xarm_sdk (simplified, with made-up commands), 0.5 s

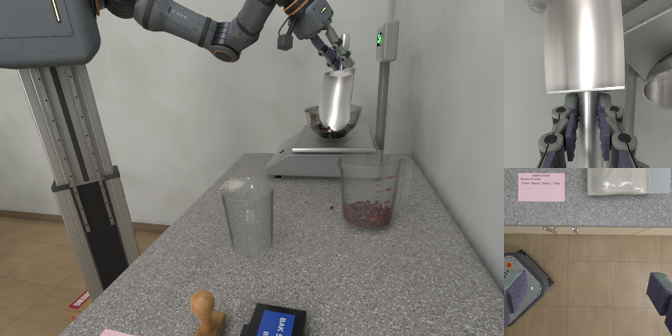R 634 -226 284, 23 27 -94, 70 -71 -4, 106. L 488 592 330, 15 60 -78, -98 -4 -22, 16. Camera 995 91 346, -84 42 -34, 47 88 -9
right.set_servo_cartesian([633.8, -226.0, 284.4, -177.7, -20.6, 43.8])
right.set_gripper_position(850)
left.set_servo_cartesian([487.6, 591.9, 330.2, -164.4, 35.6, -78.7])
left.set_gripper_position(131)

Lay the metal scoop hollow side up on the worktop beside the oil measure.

right.set_servo_cartesian([633.6, -226.1, 284.6, -177.7, -20.7, 43.8])
left.set_servo_cartesian([482.7, 468.7, 269.9, -165.1, 12.7, -82.3])
left.set_gripper_position(10)
